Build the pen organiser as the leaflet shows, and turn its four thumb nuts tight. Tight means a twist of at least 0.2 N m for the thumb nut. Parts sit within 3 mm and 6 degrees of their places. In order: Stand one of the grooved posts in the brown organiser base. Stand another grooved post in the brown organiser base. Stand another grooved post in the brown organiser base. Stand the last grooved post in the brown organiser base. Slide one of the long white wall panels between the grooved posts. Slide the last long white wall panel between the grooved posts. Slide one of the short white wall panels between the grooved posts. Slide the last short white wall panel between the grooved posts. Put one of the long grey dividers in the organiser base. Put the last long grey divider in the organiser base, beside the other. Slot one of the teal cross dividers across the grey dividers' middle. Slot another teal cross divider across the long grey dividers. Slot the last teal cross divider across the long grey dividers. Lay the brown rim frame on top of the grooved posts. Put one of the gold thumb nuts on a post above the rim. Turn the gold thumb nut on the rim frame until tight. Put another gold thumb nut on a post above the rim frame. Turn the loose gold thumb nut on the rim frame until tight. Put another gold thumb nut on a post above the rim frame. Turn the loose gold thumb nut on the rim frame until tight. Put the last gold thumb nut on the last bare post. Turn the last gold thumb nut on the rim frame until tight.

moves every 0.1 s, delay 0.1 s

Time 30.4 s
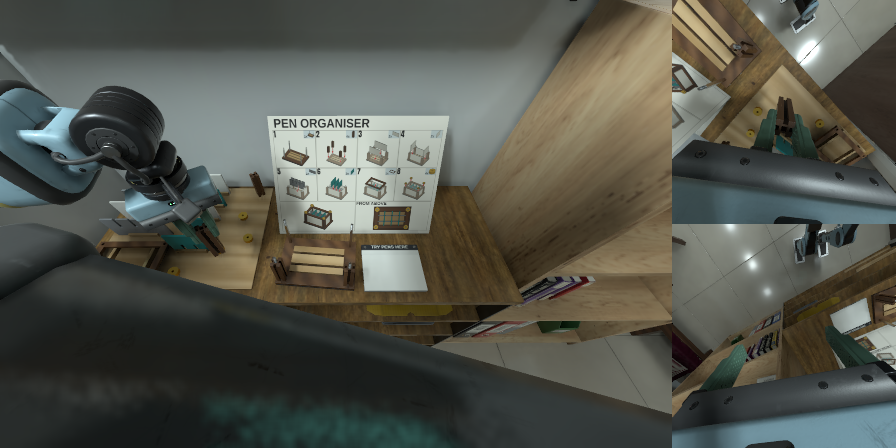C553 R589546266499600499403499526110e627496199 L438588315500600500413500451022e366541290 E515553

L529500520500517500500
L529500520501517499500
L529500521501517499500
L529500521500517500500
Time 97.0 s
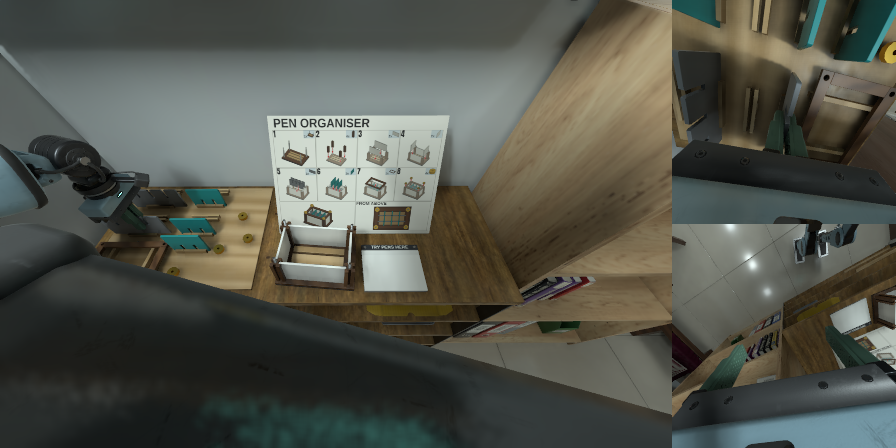C553 R589545266499600499403499526110e627496199 L371619344500600500501500400004e356542271 E515553

L501452500
L506451500
L523463497
L540479494499501500500
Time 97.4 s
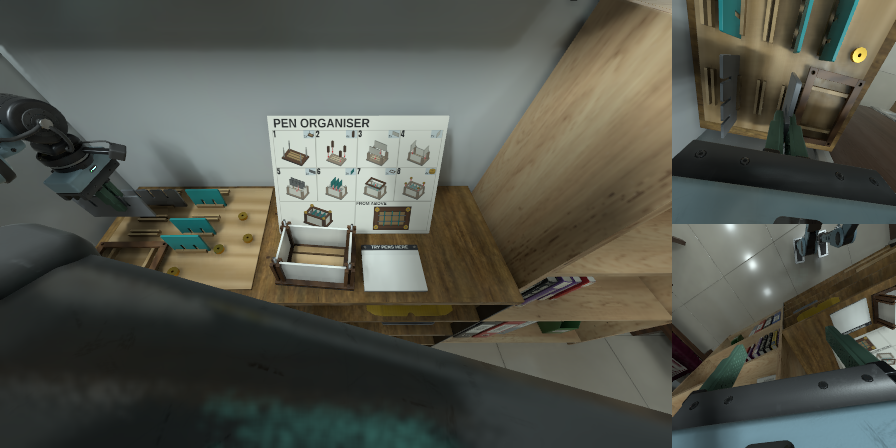C553 R589545266499600499403499526110e627496199 L372599344500600501501501400004e356539268 E515553

L549490493
L553496493500501500500
L553499492
L553500492500501499500
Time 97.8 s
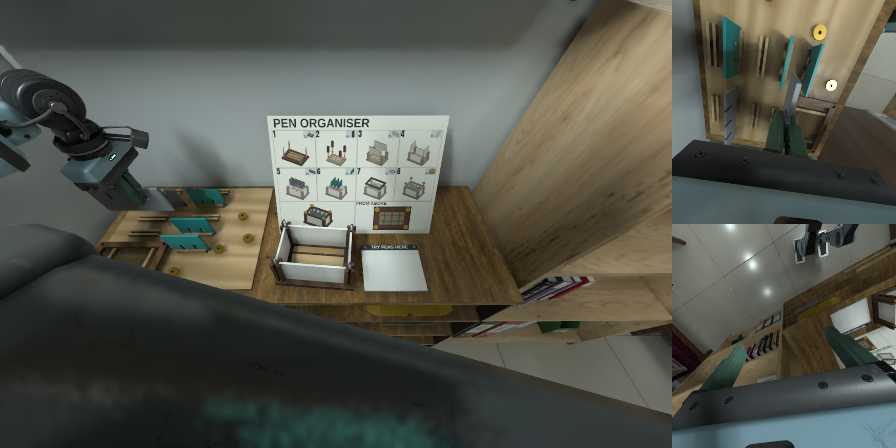C553 R589545266499600499403499526110e627496199 L392593341499600500500500400004e357540272 E515553

L553500492500502499500
L553499492e513507526
L553499492500501500500e517505530
L553499493
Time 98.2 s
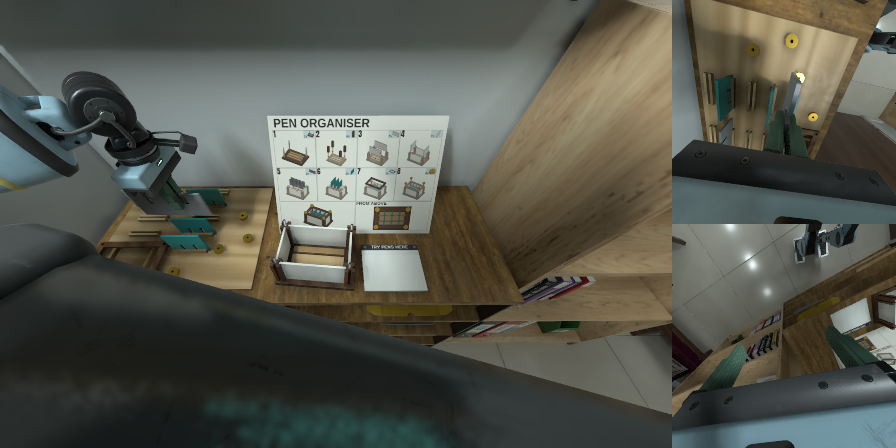C553 R589545266499600499403499526110e627496199 L416593337500600501498501400004e362544282 E515553

L553499492500502500500
L553499492
L553499492500501499500
L552499492500501499500
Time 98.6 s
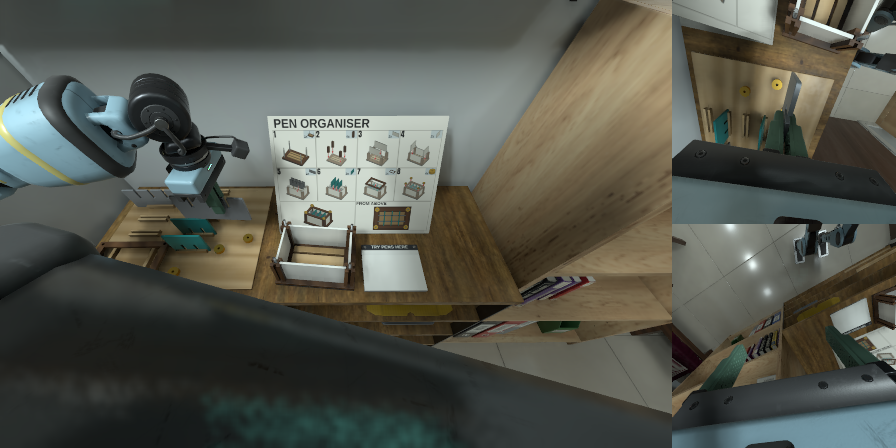C553 R589546266499600499403500526110e627496200 L439592334499600501496501400004e372548297 E515553

L552499492e538504533
L553499492500501500500e541502532
L553499492500502500500
L553499493
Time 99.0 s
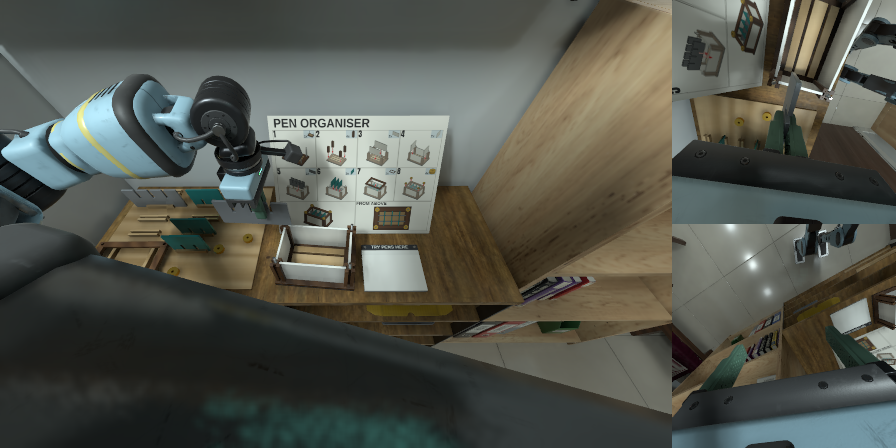C553 R589545266499600499403500526110e627496199 L462592330500600501494501400004e389550312 E515553

L552499493
L549500493500501499500
L537508494
L523517496500501500500
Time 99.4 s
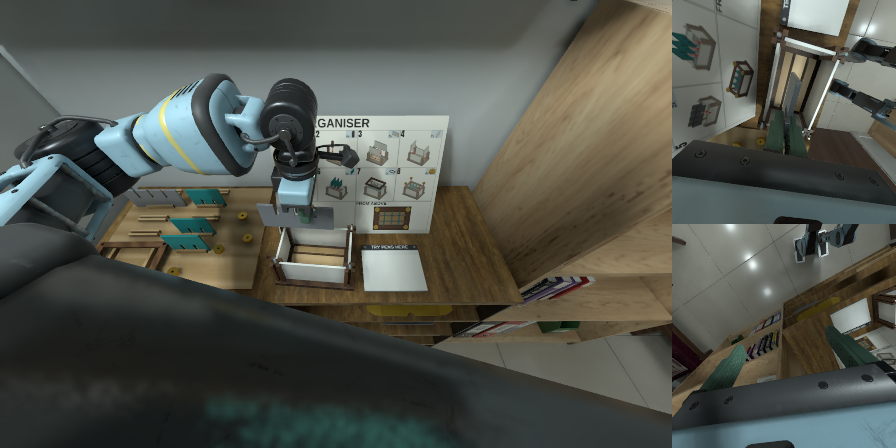C553 R589545266499600499403500526110e627496199 L485592327500600500493500400004e410552322 E515553

L510519498
L503516499
L500510500
hold
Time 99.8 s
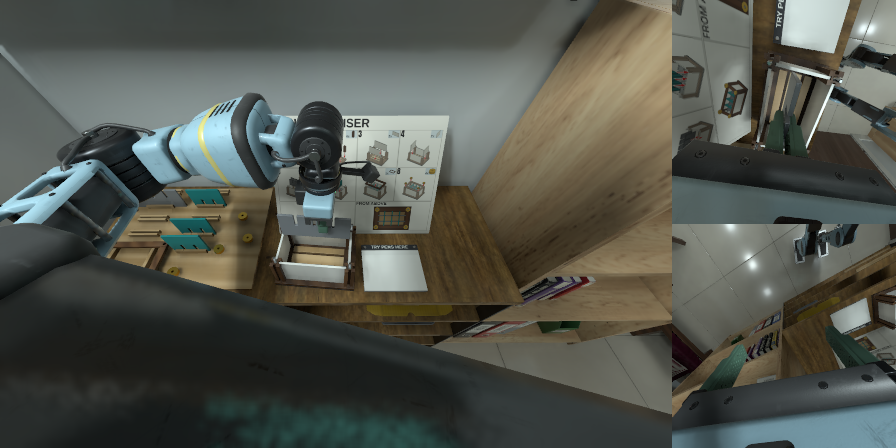C553 R589545266499600499403499526110e627496199 L492599326500600500492500400004e416556323 E515553

hold
hold
hold
L500504499
L500509499
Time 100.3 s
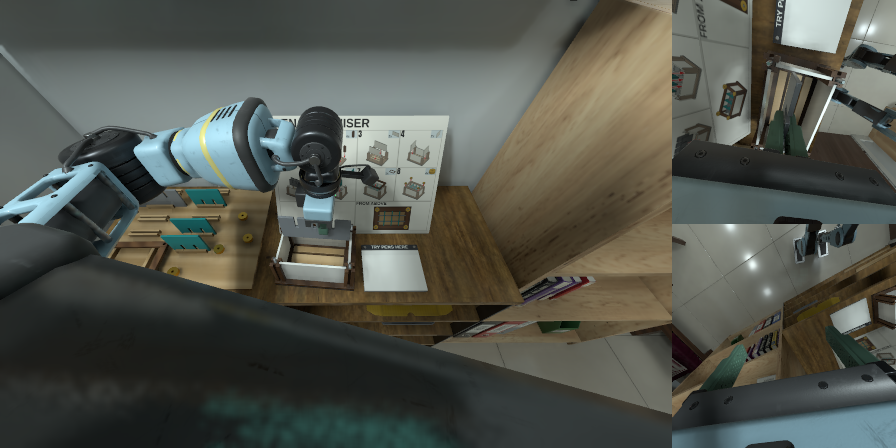C553 R589545266499600499403499526110e627496199 L492600326500600500492500400004e415556323 E515553

L500517499
L500524500
L500529500
L499530501
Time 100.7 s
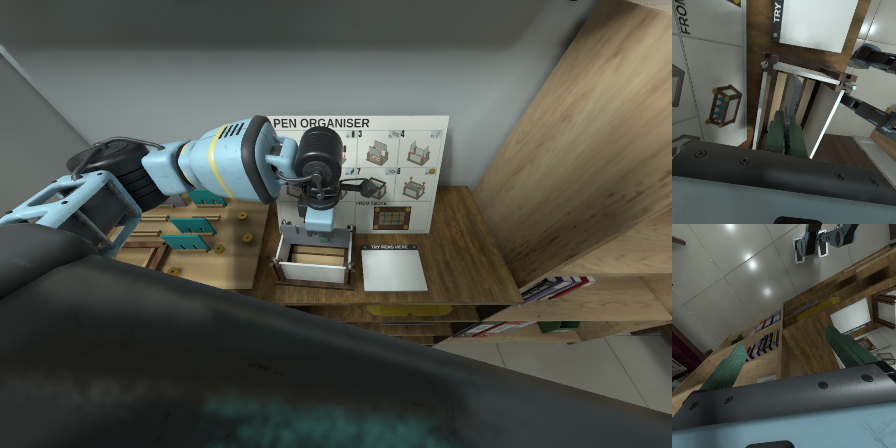C553 R589546266499600499403499526110e627496199 L492609326500600500492500400004e415560322 E515553

L500524501
L500517500501500499500
L500510499
L500506500
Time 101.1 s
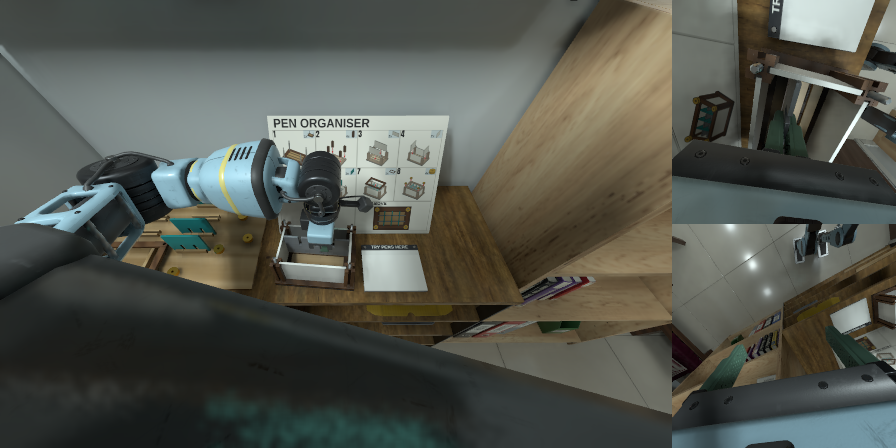C553 R589545266499600499403499526110e627496199 L492618326500600501492501400004e415565320 E515553

hold
hold
hold
hold
L500502501
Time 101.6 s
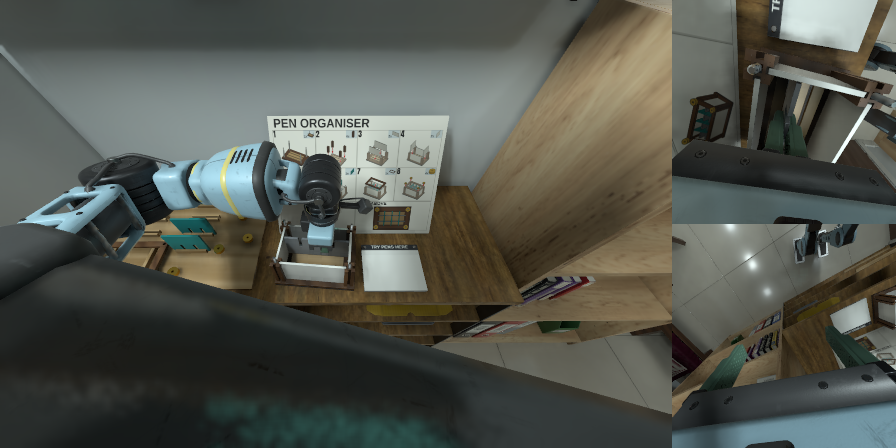C553 R589546266499600499403499526110e627496199 L492619326500600501492501400004e415565320 E515553

L500502502
hold
L500500500
L500500499
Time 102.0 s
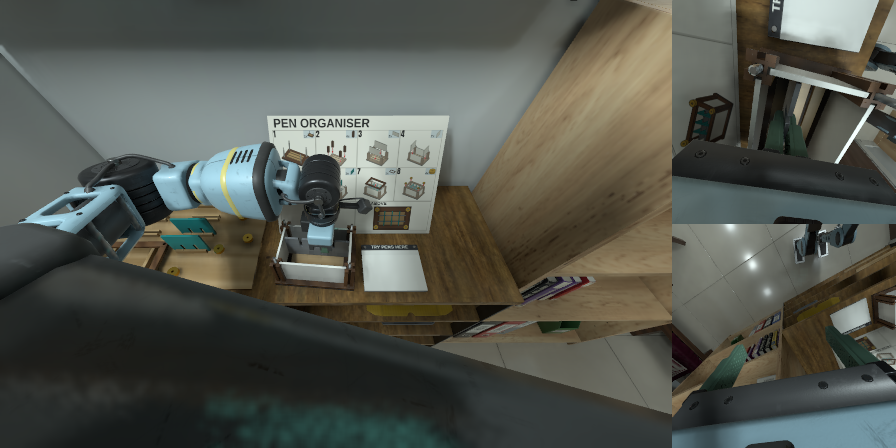C553 R589545266499600499403499526110e627496199 L492620326501600501492501400004e414566320 E515553

hold
hold
hold
L499502500
L499504500500500500514
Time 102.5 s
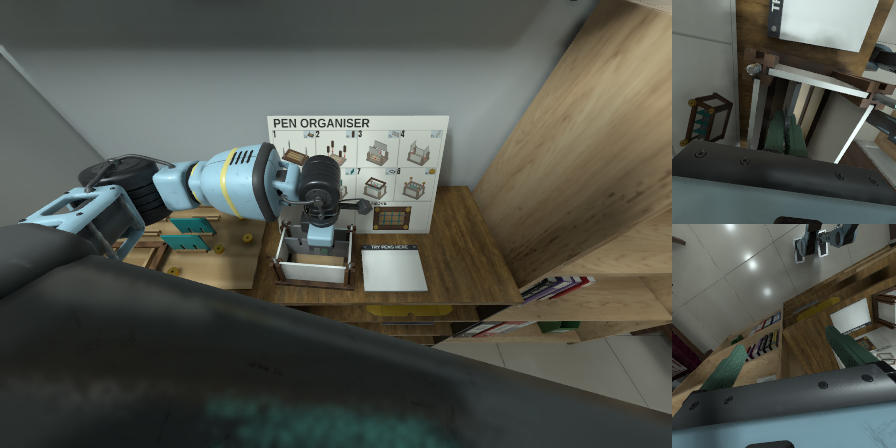C553 R589545266499600499403499526110e627496199 L492620326501600501492501400004e414566320 E515553

hold
hold
hold
L500499500
L500494500
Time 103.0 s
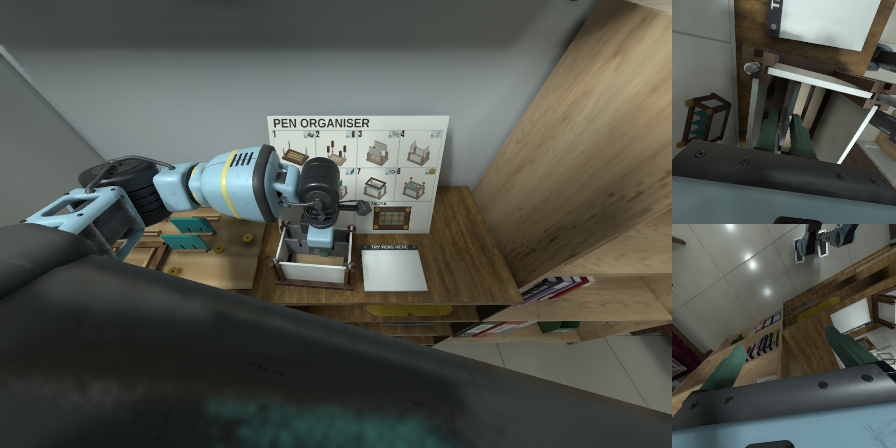C553 R589545266499600499403499526110e627496199 L491621326501600501492501400018e414566320 E515553

L500487500
L500475500e501485505
L499464500500500500510
L490460503
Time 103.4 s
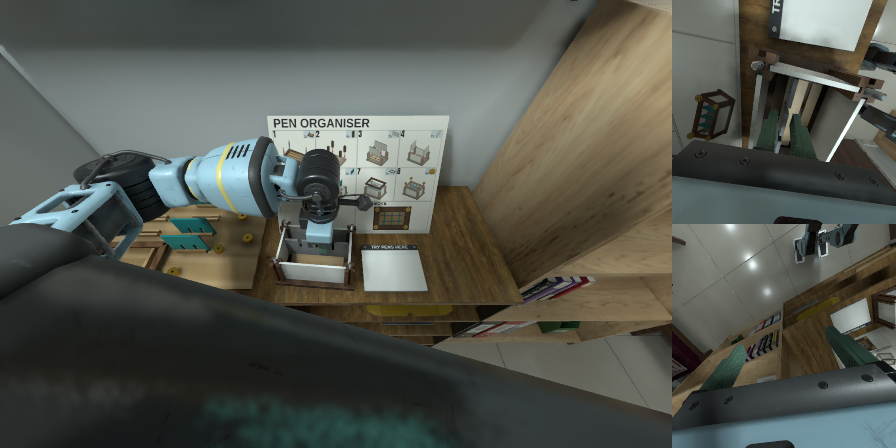C553 R589545266499600499403499526110e627496199 L491614326501600501492501400018e414563321 E515553

L479465505
L465479507499499501500
L454493509
L450499510499499500500
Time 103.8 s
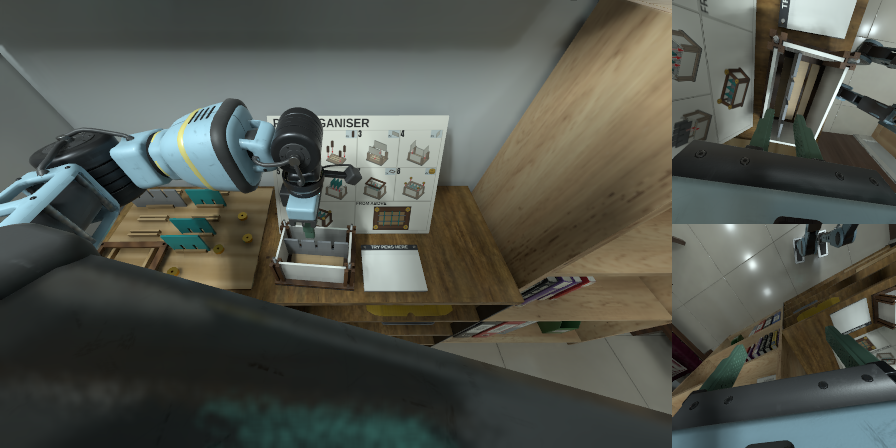C553 R589545266499600499403499526110e627496199 L482600328500600501492501400028e406555320 E515553

L450500510500499500500
L451500509500499500500
L451501509
L451501510500499500500
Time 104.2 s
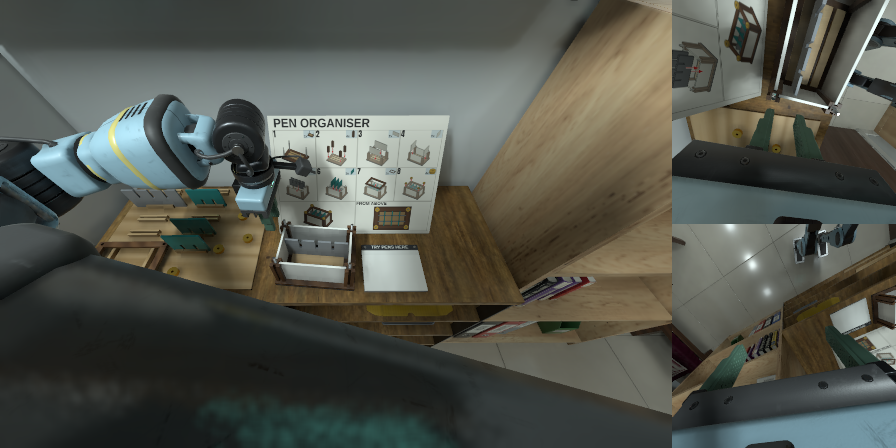C553 R589545266499600499403499526110e627496199 L460600332500600501494501400028e386553310 E515553

L451500511
L451500512500499501500
L452500514500498501500
L453500517
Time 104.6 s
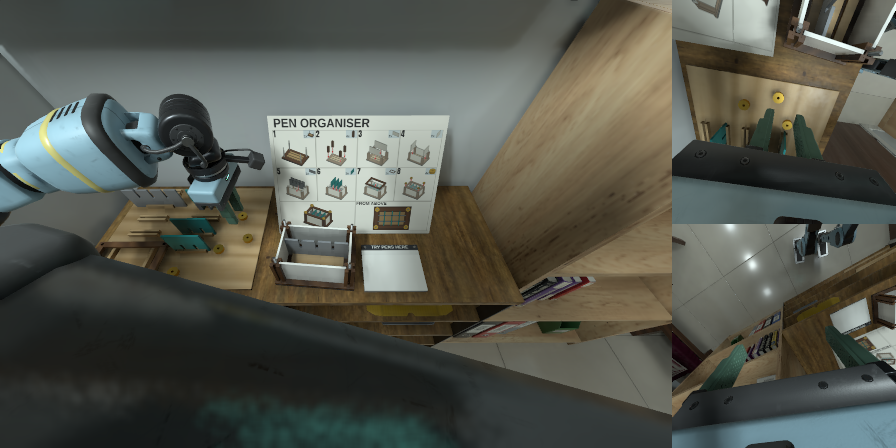C553 R589545266499600499403499526110e627496199 L438600337500600501495501400028e372550297 E515553

L453500519500499500500
L454501521
L455501522500499500500e493492490
L455500523
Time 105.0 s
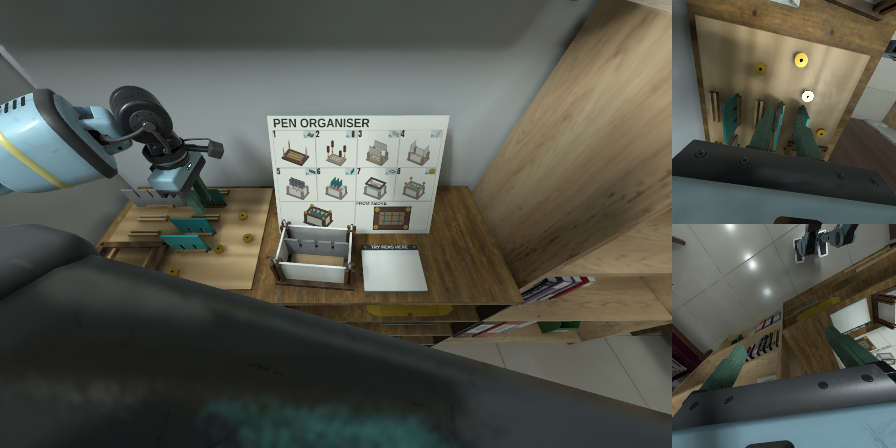C553 R589545266499600499403499526110e627496199 L418600345500600501497501400028e365547288 E515553

L455499524500499500500
L456500524500498501500
L456501524
L456501523500499501500
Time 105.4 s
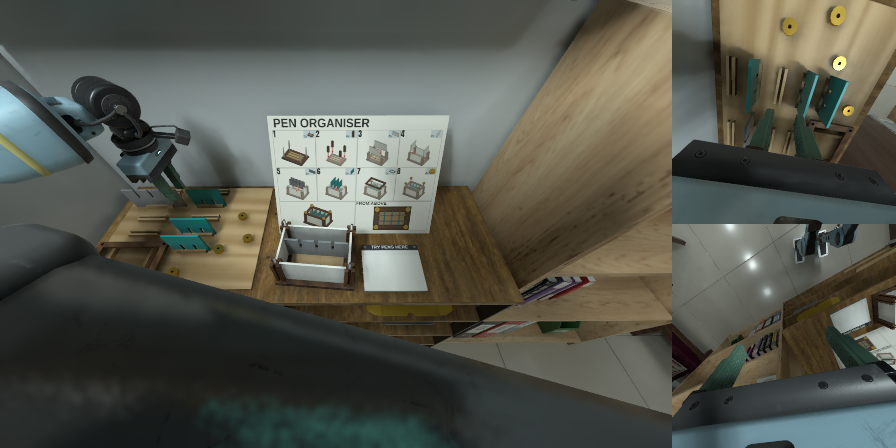C553 R589545266499600499403499526110e627496199 L398600355501600500499500400028e364545286 E515553

L456500523
L459500522500499500500
L464500520
L475500514
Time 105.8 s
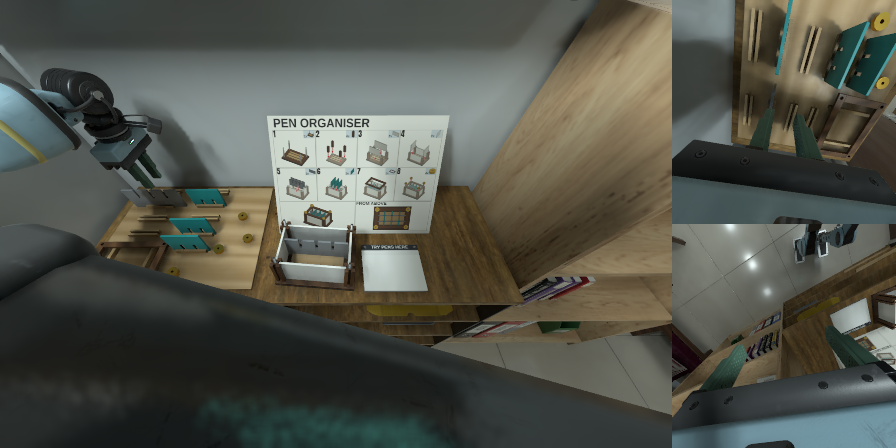C553 R589545266499600499403499526110e627496199 L378600365501600500500500400028e366546289 E515553

L485500509
L494500505
L499501502
L500501500
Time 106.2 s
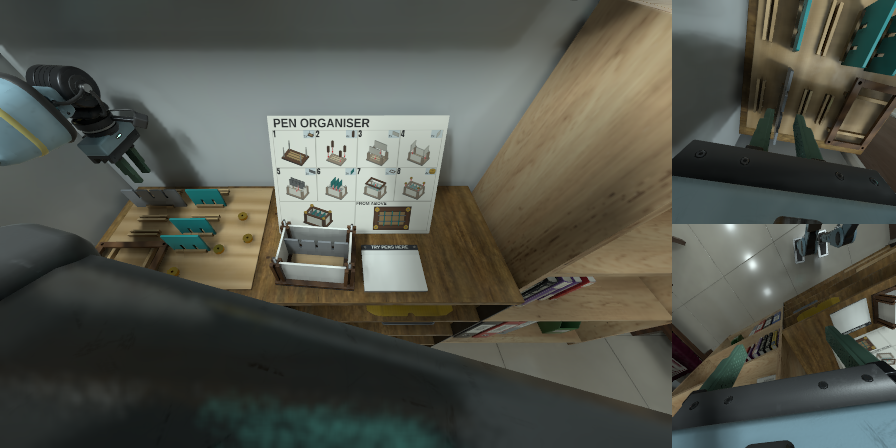C553 R589545266499600499403499526110e627496199 L370600370501600500500500400028e368547293 E515553

hold
hold
hold
L500507500
L500515499
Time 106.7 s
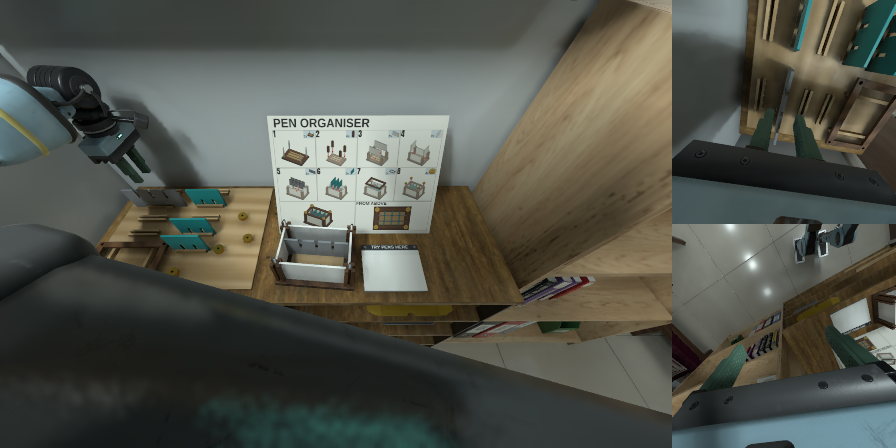C553 R589545266499600499403499526110e627496199 L370600370500600500500500400028e368547293 E515553

L501524499
L501532499
L500534499
L500531499
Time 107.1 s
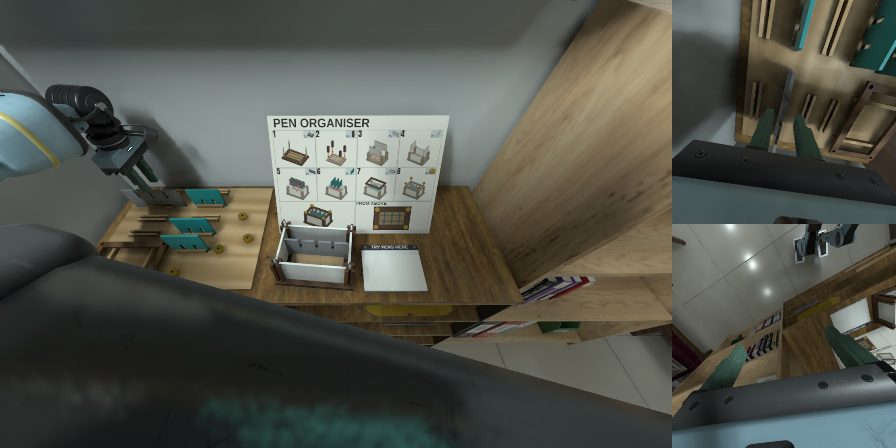C553 R589545266499600499403499526110e627496199 L371611369500600500501500400028e369550293 E515553

L500523500
L500515500
L500507500
hold
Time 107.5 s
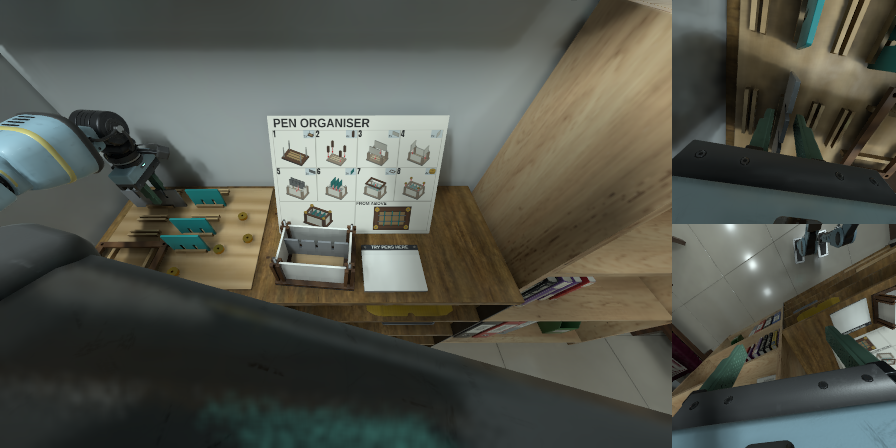C553 R589545266499600499403499526110e627496199 L371621369500600500501500400028e370553293 E515553

hold
L500500500500500500472
hold
hold
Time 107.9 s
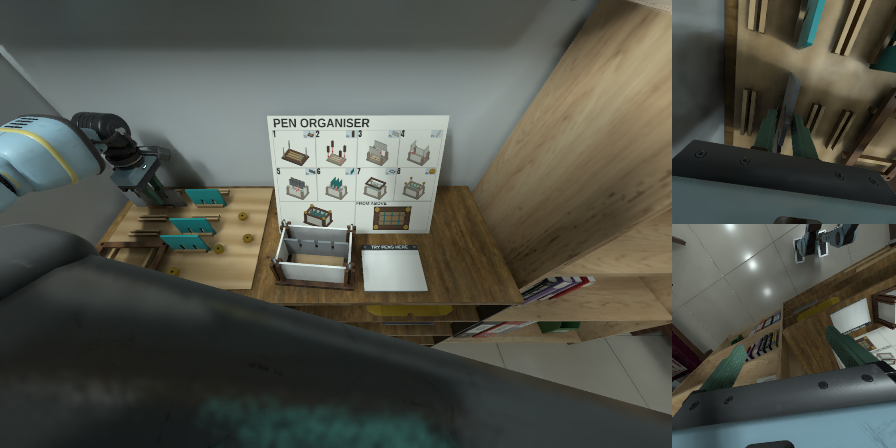C553 R589545266499600499403499526110e627496199 L371622369500600500501500400014e370553293 E515553

hold
hold
hold
L500493500
L500485500
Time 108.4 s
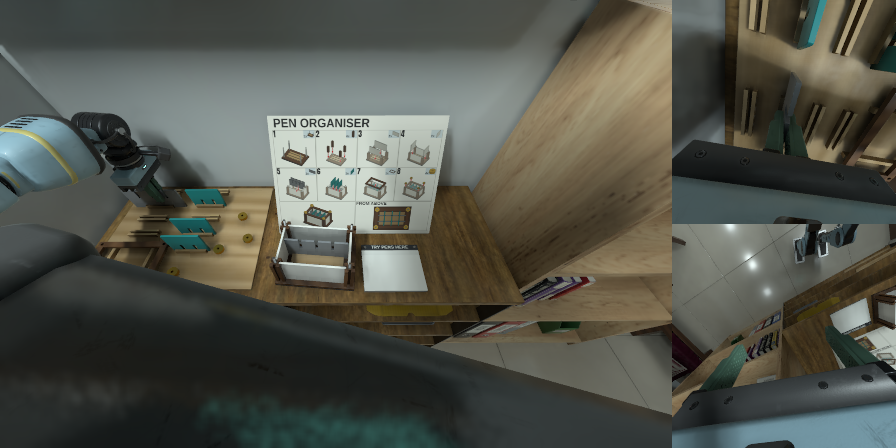C553 R589545266499600499403499526110e627496199 L371622369500600500501500400004e370553293 E515553

L500472500
L500460500e496484498
L501452500
L505452498
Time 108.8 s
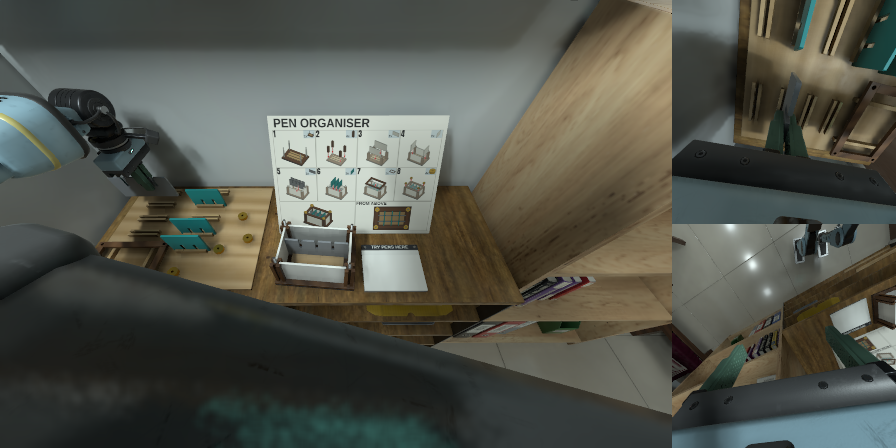C553 R589545266499600499403499526110e627496199 L371607369500600500501500400004e368549292 E515553

L519463492
L535477486
L544489481500501500500
L548496479
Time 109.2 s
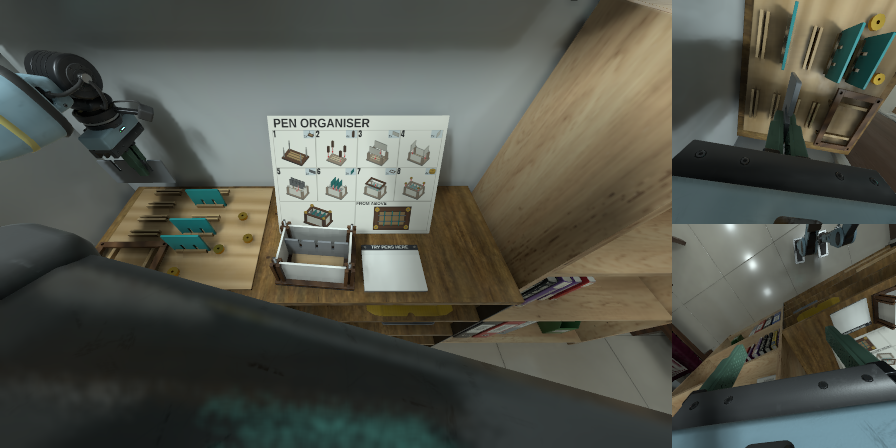C553 R589545266499600499403499526110e627496199 L381593365500600500500500400004e366544290 E515553

L549499479500501500500
L549500479
L549500479499501499500
L549500479499502499500
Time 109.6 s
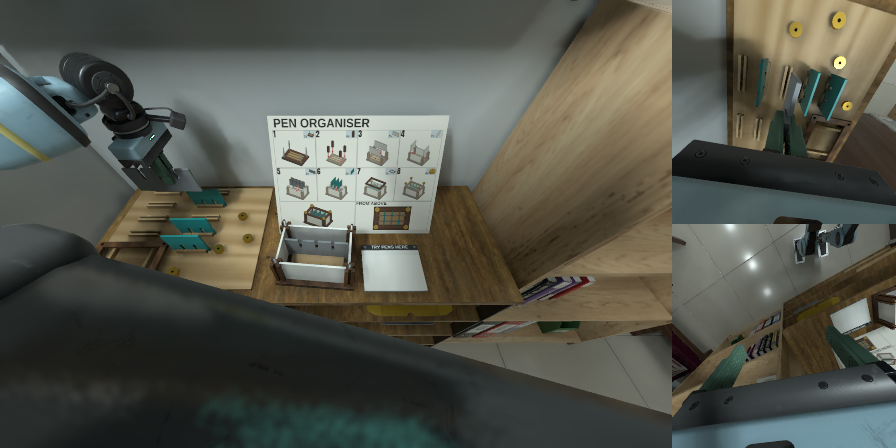C553 R589545266499600499403499526110e627496199 L402592356499600501499501400004e365545288 E515553

L550500479
L549500479e509501513
L548499480500501500500e512500516
L549498480
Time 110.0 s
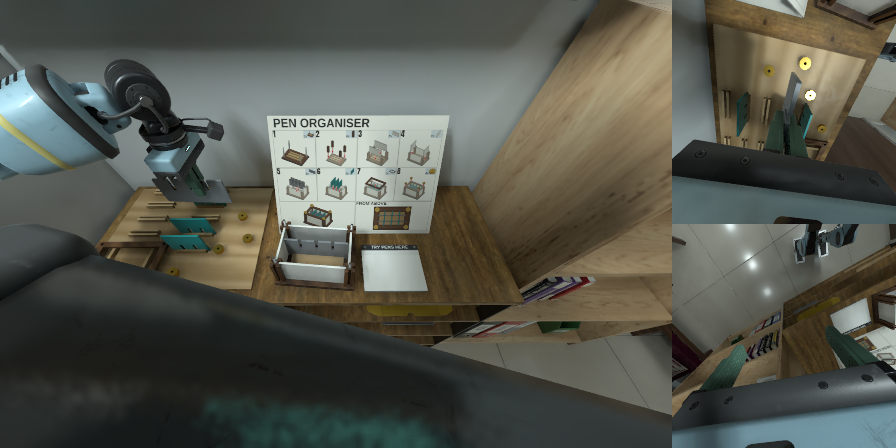C553 R589545266499600499403499526110e627496199 L424592346499600500497500400004e368545292 E515553

L549499479500501499500
L548500479
L548499480500501500500
L548499480500502500500
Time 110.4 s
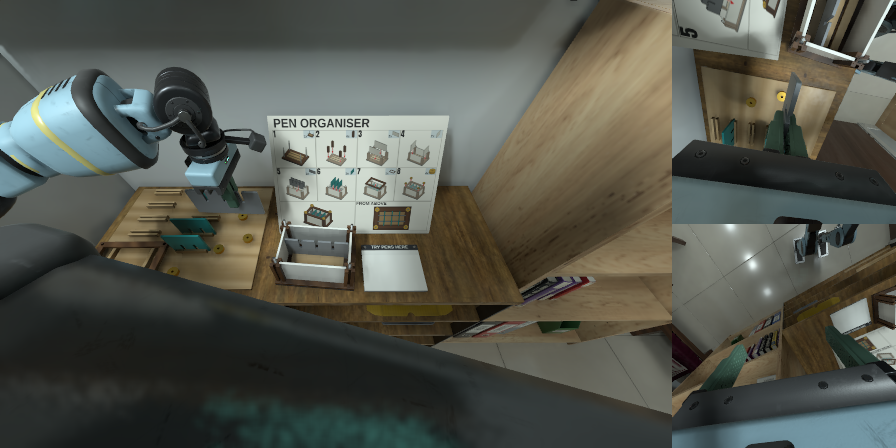C553 R589545266499600499403499526110e627496199 L446592337500600501496501400004e376548301 E515553

L548499479e531503525
L548499479e536501525
L549498480500501500500
L548499480
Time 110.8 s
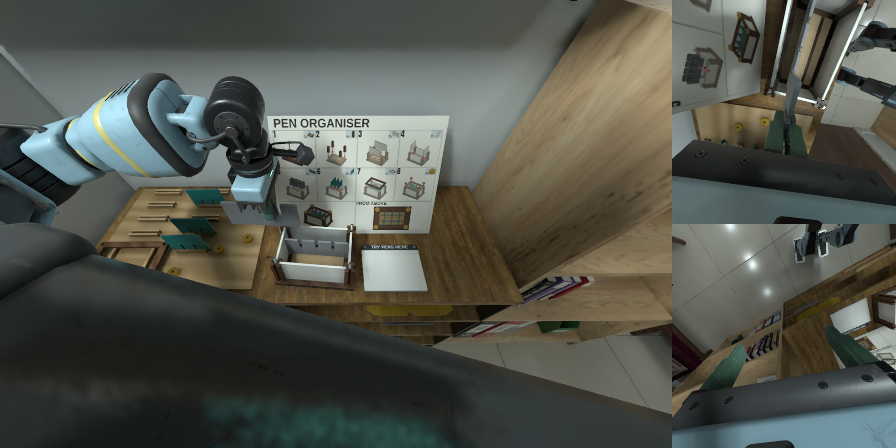C553 R589546266499600499403499526110e627496199 L467592328499600501494501400004e390550313 E515553

L547499480500501500500
L545501481500502499500
L534509485
L520518490
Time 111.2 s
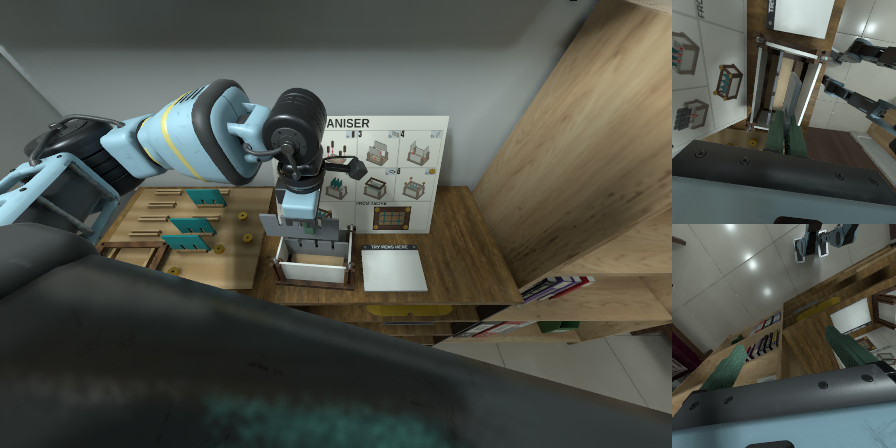C553 R589546266499600499403499526110e627496199 L487592320500600501492501400004e410551322 E515553

L509519496
L502515499
L500509500500500500500
hold
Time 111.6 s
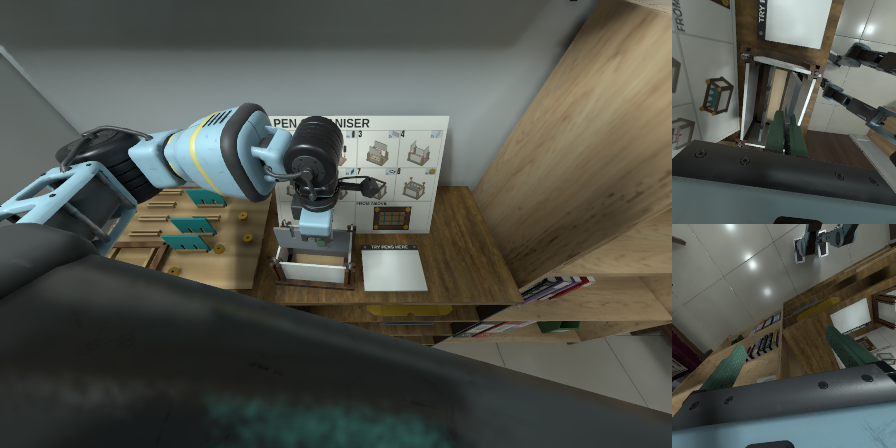C553 R589546266499600499403499526110e627496199 L491599318500600501492501400004e415556323 E515553

L500501500
hold
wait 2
L500504500
L500509500
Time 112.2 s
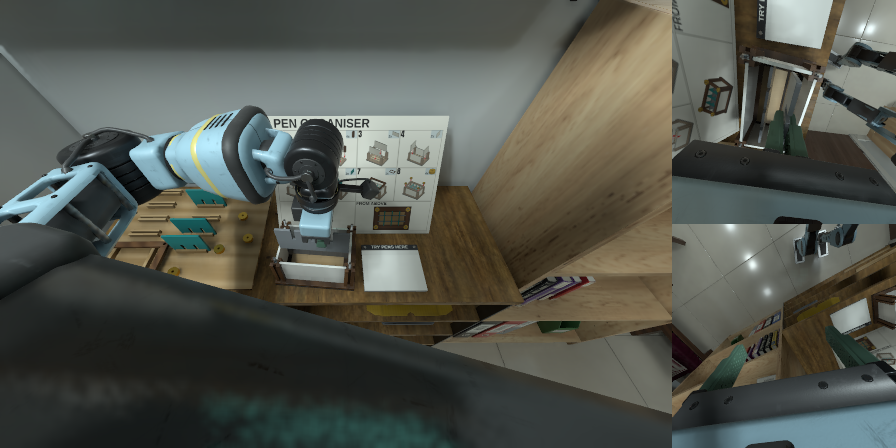C553 R589546266499600499403499526110e627496199 L491600318500600501492501400004e415556323 E515553

L500516499
L500522500
L500528500
L500531500
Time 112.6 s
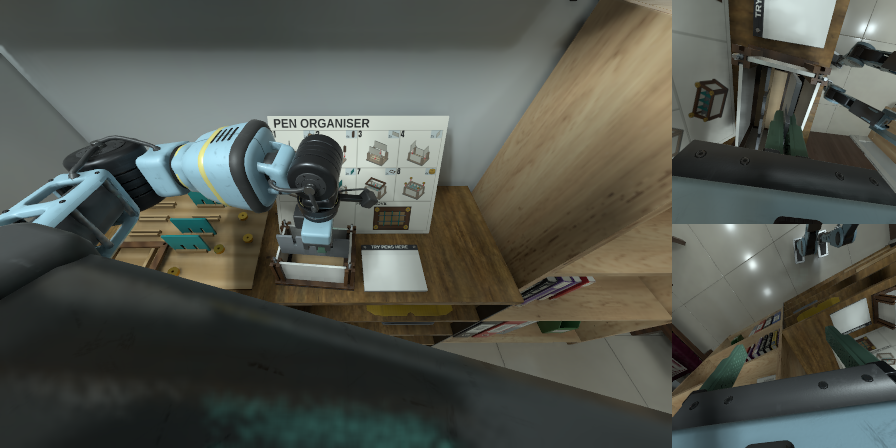C553 R589546266499600499403499526110e627496199 L491607318500600501492501400004e415560322 E515553

L500526500e499509498
L500518500
L500511500
L500506500
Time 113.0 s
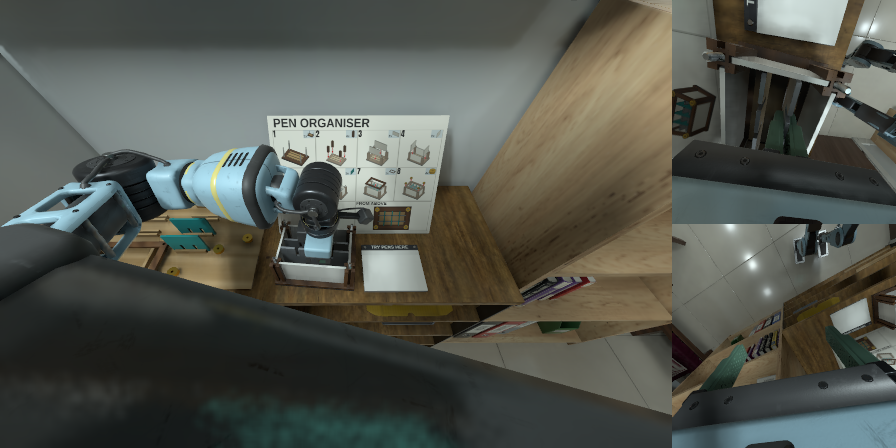C553 R589545266499600499403499526110e627496199 L491618318500600501492501400004e414564320 E515553

L500503500
hold
hold
hold
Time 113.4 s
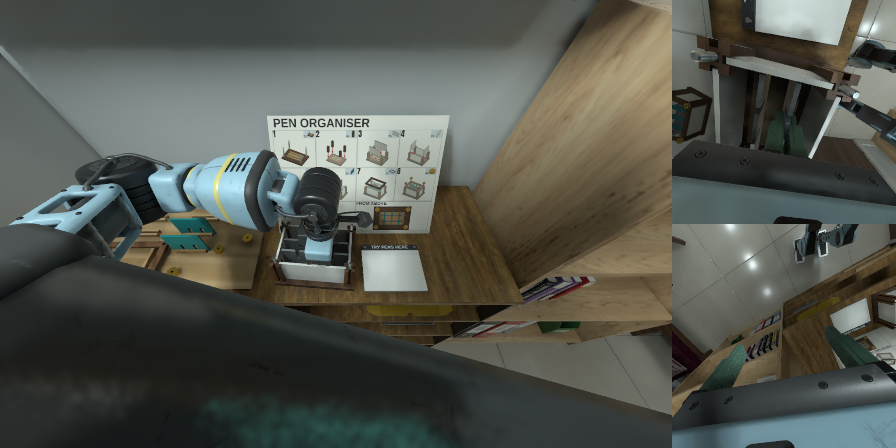C553 R589545266499600499403499526110e627496199 L491619318500600501492501400004e414565320 E515553

L500502500
L500504500500500500514
hold
L500501500
hold
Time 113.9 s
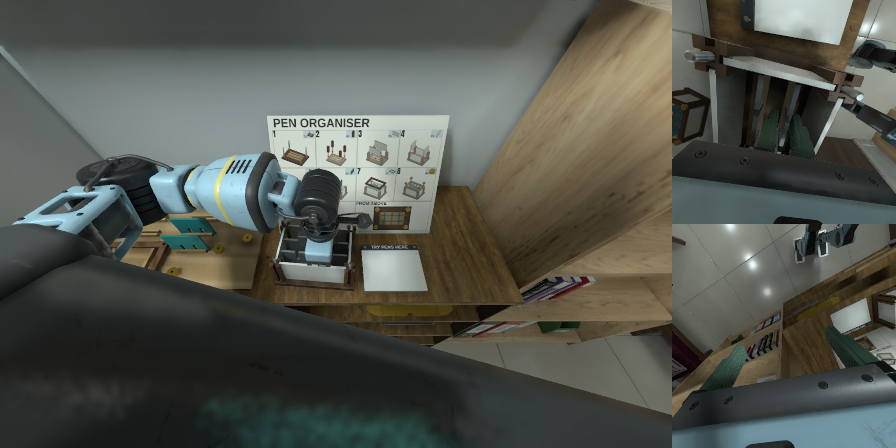C553 R589545266499600499403499526110e627496199 L491620318500600501492501400018e414565320 E515553

L500499500
L500494500
L500486500
L500473500
L498463500500500500510
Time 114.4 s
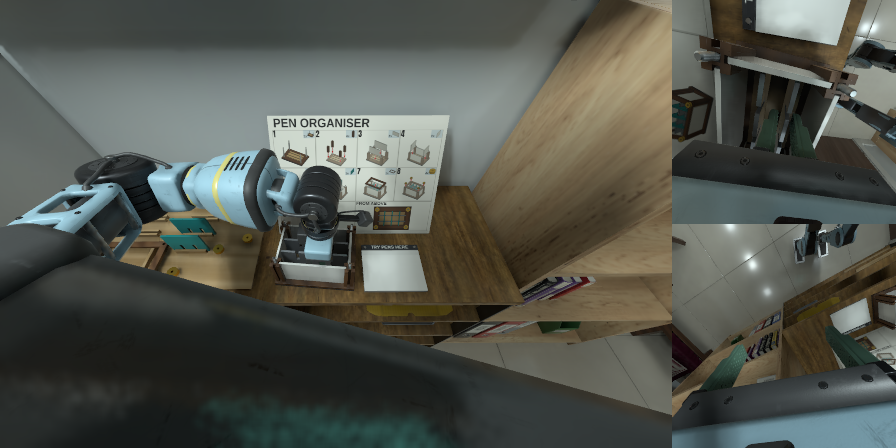C553 R589545266499600499403499526110e627496199 L491618318500600501492501400018e414564320 E515553

L488462502
L475467504500499500500
L461481506
L452495507499498500500
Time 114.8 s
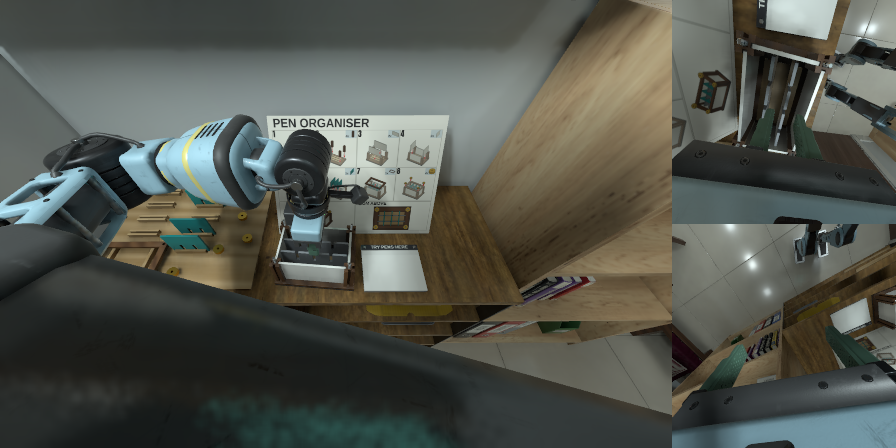C553 R589545266499600499403499526110e626496199 L485602319500600501492501400028e408556321 E515553

L449502508
L448502508500499501500
L449501507500498501500
L449501507
